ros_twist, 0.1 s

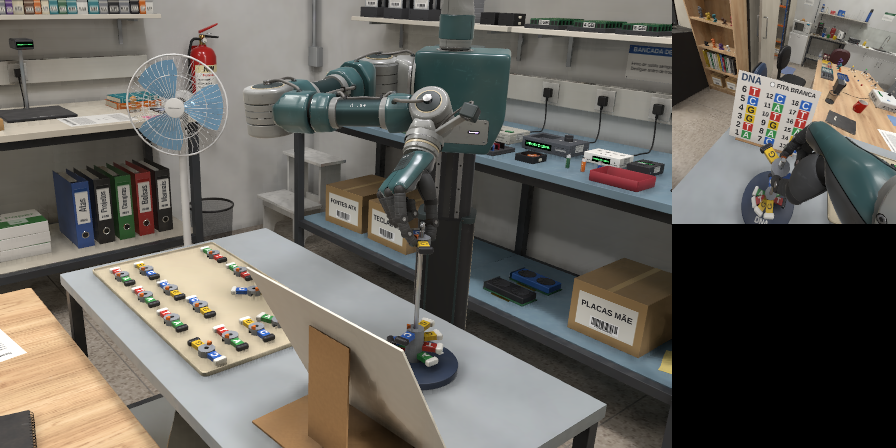R 573 2 1089, 27 33 -90, 77 -63 0, 14, tips 15 26 124, 15 66 125, 7 44 66, -10 42 59, -21 41 53. Base. Camera 1581 106 1457, -92 -22 -33, -24 97 2

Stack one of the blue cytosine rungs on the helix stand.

twist: {linear: {x: 0.001, y: 0.005, z: -0.204}, angular: {x: 0.00, y: -0.04, z: -0.06}}
gripper: {position: 0.000}
thumb: {thumb_x: 0.000, thumb_y: 0.000, thumb_z: 0.000}
index: {index_x: 0.000, index_y: 0.000, index_z: 0.000}
middle: {middle_x: 0.000, middle_y: 0.000, middle_z: 0.000}
ring: {ring_x: 0.000, ring_y: 0.000, ring_z: 0.000}
little: {little_x: 0.000, little_y: 0.000, little_z: 0.000}
cmd_vel: {linear: {x: 0.000, y: 0.000}, angular: {z: 0.00}}
